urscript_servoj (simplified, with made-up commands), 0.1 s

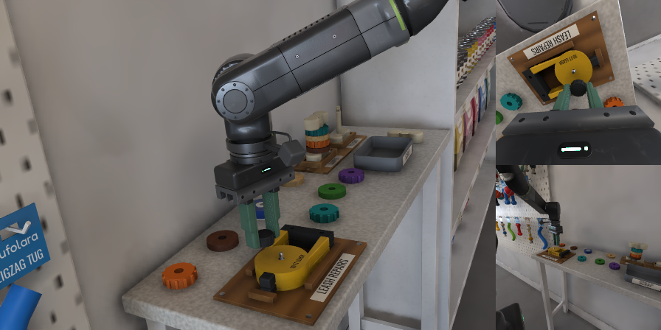R joints -46 33 80 0 68 -137, 456 317 71, -1 -1 -100, -5 100 -1, 30. Torso joints 352. Base. Camera -70 715 416, 76 -56 -34, -62 -78 -11
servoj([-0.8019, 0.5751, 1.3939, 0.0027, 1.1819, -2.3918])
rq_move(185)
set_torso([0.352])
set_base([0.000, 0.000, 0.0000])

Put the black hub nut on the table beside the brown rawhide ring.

servoj([-0.7766, 0.6300, 1.3041, 0.0021, 1.2117, -2.0692])
rq_move(255)
